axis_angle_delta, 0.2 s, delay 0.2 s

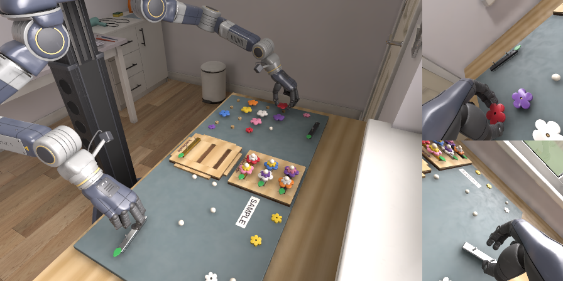R 409 -358 71, 0 0 -100, 99 10 0, 27, tips 15 26 125, 24 68 126, 6 68 125, -10 40 66, -21 39 60. L 569 383 56, 0 0 -100, -100 6 0, 35, tips 15 -22 124, 24 -72 125, 7 -72 125, -10 -40 60, -21 -40 55. Base. Camera 798 -617 614, -40 69 -60, 88 48 -3

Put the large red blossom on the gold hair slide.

right position: 0.0 0.0 0.0; rotation: 0.96 -0.23 -0.16 0.1; gripper: 2.7; thumb: 0.0 0.0 0.0; index: 0.0 0.0 0.0; middle: 0.0 0.0 0.0; ring: 0.0 0.0 0.0; little: 0.0 0.0 0.0
left position: -4.1 -7.1 3.1; rotation: 0.02 -0.01 1.00 4.3; gripper: 2.0; thumb: 0.1 -0.8 -0.2; index: -0.1 0.4 -0.1; middle: 0.0 0.3 -0.1; ring: 0.0 -0.1 -0.3; little: 0.0 -0.1 -0.2
base: 0.0 0.0 0.0
